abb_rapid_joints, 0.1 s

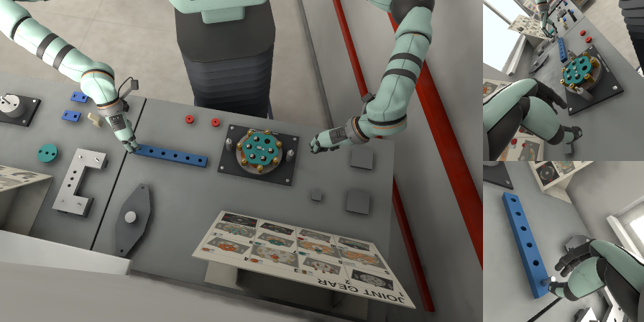R joints 65 94 -86 131 50 -47 83, 415 -310 64, 0 0 -100, 98 17 0, 18, tips 13 24 104, 20 55 105, 5 55 105. L joints 74 60 -67 77 143 -79 -44, 539 204 120, 0 0 -100, 0 100 0, 22, tips 13 -15 104, 13 -63 105, 5 -37 63. Torso joints 269. Base. Camera 851 -31 924, -36 2 -93, 13 99 -3
T_ROB_R: MoveAbsJ [65.0,94.2,-85.6,130.6,50.2,-46.8,82.7], vmax, fine, tool0;
T_ROB_R: g_MoveTo 17.9;
T_ROB_R: Set_thumb [12.7,24.2,104.3];
T_ROB_R: Set_index [19.8,54.7,105.0];
T_ROB_R: Set_middle [5.2,54.6,105.2];
T_ROB_L: MoveAbsJ [73.6,59.8,-66.8,77.1,143.2,-78.9,-44.1], vmax, fine, tool0;
T_ROB_L: g_MoveTo 22.4;
T_ROB_L: Set_thumb [12.7,-15.0,104.1];
T_ROB_L: Set_index [12.7,-63.4,105.2];
T_ROB_L: Set_middle [5.1,-36.7,62.9];
Set_torso [268.8];
Set_base [0.0,0.0,0.0];

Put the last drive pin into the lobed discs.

T_ROB_R: MoveAbsJ [63.4,93.1,-85.6,129.7,47.8,-46.5,84.0], vmax, fine, tool0;
T_ROB_R: g_MoveTo 16.9;
T_ROB_R: Set_thumb [12.7,25.1,104.4];
T_ROB_R: Set_index [19.8,53.8,105.0];
T_ROB_R: Set_middle [5.2,53.1,105.2];
T_ROB_L: g_MoveTo 22.1;
T_ROB_L: Set_thumb [12.7,-15.5,104.6];
T_ROB_L: Set_index [12.6,-62.8,105.4];
T_ROB_L: Set_middle [5.1,-36.7,63.3];
